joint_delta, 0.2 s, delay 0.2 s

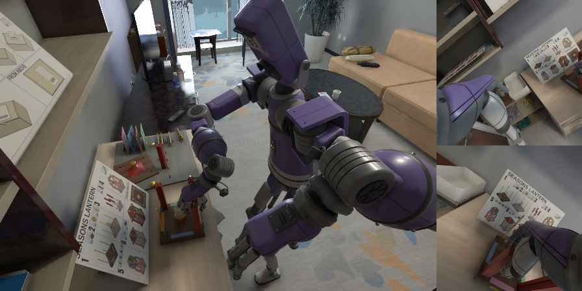R joints 86 -5 -93 94 36 -99 101, 412 156 163, 3 -1 -100, 100 -9 3, 38, tips 14 20 124, 23 73 126, 6 73 125, -10 40 65. L joints 86 108 -39 103 103 -86 2, 300 500 463, 0 0 -100, -100 0 0, 96, tips 15 12 123, 21 -106 124, 4 -106 125, -13 -107 122. Torso joints 518. Base. Camera 414 689 893, -15 -76 -63, -97 23 -4

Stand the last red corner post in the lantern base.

R580546540565584467496499t500501500i501500500m500500500r500500500 L499499498501499501501500 T501
